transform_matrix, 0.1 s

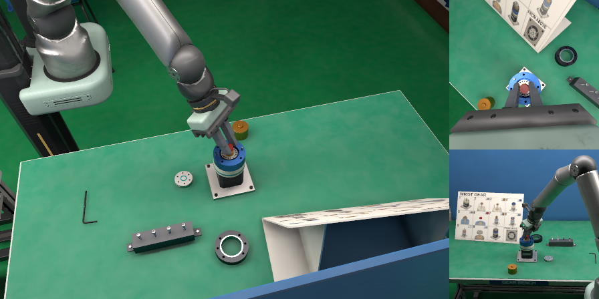R 414 -438 144, 32 -30 -90, -70 -71 -1, 19. Camera 291 -962 827, 13 60 -79, 97 -23 -2
matrix: 0.640 -0.699 0.319 0.414 -0.629 -0.715 -0.305 -0.438 0.441 -0.006 -0.897 0.144; gripper: 0.019

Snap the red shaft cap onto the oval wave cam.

matrix: 0.640 -0.699 0.319 0.414 -0.629 -0.715 -0.305 -0.438 0.442 -0.006 -0.897 0.139; gripper: 0.000
